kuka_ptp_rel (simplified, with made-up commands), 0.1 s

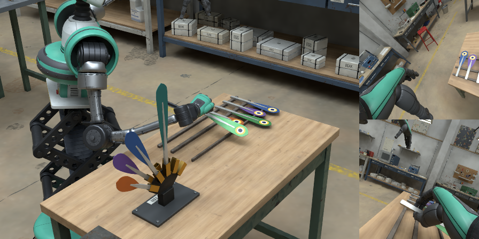R joints -2 24 38 110 97 -81 -44, 425 -331 87, 27 59 -76, 71 41 57, 7, tips 16 37 124, 24 58 125, 7 58 125, -9 40 60, -20 38 54. L joints 119 25 -77 94 -105 97 -114, 528 17 351, 0 0 -100, -100 0 0, 96, tips 15 12 123, 21 -106 124, 4 -106 125, -13 -107 122, -28 -104 102. Torso joints 212. Base. Camera -138 -2014 1015, 24 85 -48, 95 -29 -4

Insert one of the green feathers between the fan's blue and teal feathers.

R: PTP_REL {A1 -0.16, A2 -0.80, A3 1.41, A4 1.27, A5 0.99, A6 -0.06, A7 -2.39}
R: GRIP(0.0)
